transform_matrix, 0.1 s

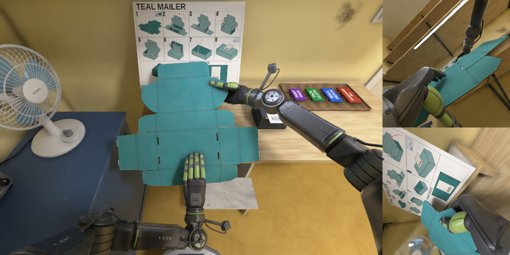R 647 -76 1031, 15 98 16, 82 -3 -58, 0, tips 20 42 124, 19 55 125, 3 49 125, -12 44 120, -27 51 108. L 413 -29 828, 98 -1 -20, -20 1 -98, 96, tips 17 29 115, 21 -107 124, 4 -109 125, -13 -107 122, -28 -104 102. Base. Head 0 49. Camera 101 -2 1409, 66 0 -75, 0 -100 0
right matrix: 0.557 0.817 0.146 0.647 -0.212 -0.029 0.977 -0.076 0.803 -0.576 0.157 1.031; gripper: 0.000; thumb: 0.020 0.042 0.124; index: 0.019 0.055 0.125; middle: 0.003 0.049 0.125; ring: -0.012 0.044 0.120; little: -0.027 0.051 0.108
left matrix: -0.009 -0.197 0.980 0.413 -1.000 0.007 -0.008 -0.029 -0.005 -0.980 -0.197 0.828; gripper: 0.096; thumb: 0.017 0.029 0.115; index: 0.021 -0.107 0.124; middle: 0.004 -0.109 0.125; ring: -0.013 -0.107 0.122; little: -0.028 -0.104 0.102
base: 0.000 0.000 0.000
head: 0.002 0.850

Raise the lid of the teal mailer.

right matrix: 0.559 0.817 0.144 0.647 -0.211 -0.028 0.977 -0.076 0.802 -0.576 0.157 1.029; thumb: 0.016 0.069 0.110; index: 0.019 0.037 0.118; middle: 0.005 0.042 0.121
left matrix: -0.005 -0.284 0.959 0.396 -1.000 0.007 -0.004 -0.027 -0.006 -0.959 -0.284 0.826
